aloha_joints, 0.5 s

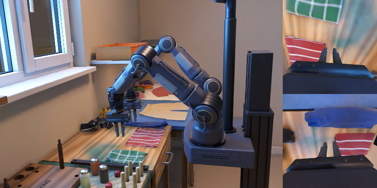R joints -20 47 -21 91 -6 49 -85, 503 -162 823, -5 0 -100, -100 -7 5, 19. L joints -12 52 8 86 -30 56 -48, 505 63 821, -6 0 -100, 100 7 -5, 19. Torso joints 466. Base. Camera 41 1355 1353, 25 -94 -23, -97 -25 -4
[-0.207, 0.906, 0.138, 1.498, -0.521, 0.974, -0.840, 0.17, -0.353, 0.814, -0.369, 1.596, -0.100, 0.848, -1.476, 0.17, 0.466, 0.000, 0.000, 0.000]

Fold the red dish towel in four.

[-0.188, 0.886, 0.179, 1.522, -0.561, 0.972, -0.986, 0.22, -0.455, 0.747, -0.428, 1.725, -0.074, 0.784, -1.276, 0.20, 0.466, 0.000, 0.000, 0.000]
